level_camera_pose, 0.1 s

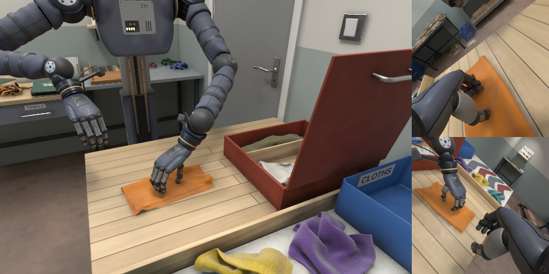R -306 346 648, 12 99 -1, 67 -8 -74, 27, tips 15 26 124, 21 68 126, 4 68 125, -12 69 122, -28 70 109. L -111 488 629, -1 100 0, 87 1 49, 43, tips 15 -18 124, 21 -76 125, 4 -76 125, -13 -76 122, -27 -78 109. Base. Camera 1304, 0 46 89, 100 -1 0
R423587412512599499567492426027t500500500i500500500m500500500r500500500l500500500 L472622407499600500587501549043t500500500i500500500m500500500r500500500l500500500 B500500500

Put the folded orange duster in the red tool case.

L472622407499600500587501549035t500496500i500505500m500505500r500506500l500506500
